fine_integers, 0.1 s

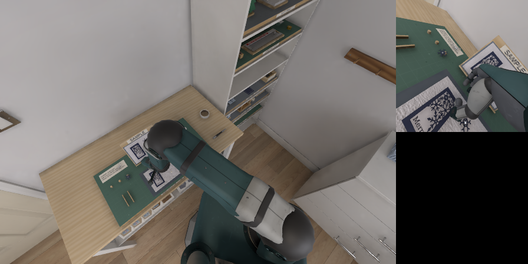R 236 514 41, -1 -4 -100, 35 94 -4, 23, tips 16 21 106, 16 74 108, 6 43 74. Base. Camera 5 191 971, 49 13 -86, 25 -97 0
23585,51363,4149,-5577,-30847,587,2280,1615,2077,10613,1635,7373,10793,608,4340,7409,0,0,0

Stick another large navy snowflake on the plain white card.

20403,55796,4537,-4350,-30985,1008,2310,1623,2083,10615,1615,7406,10768,610,4347,7370,-2,0,-3
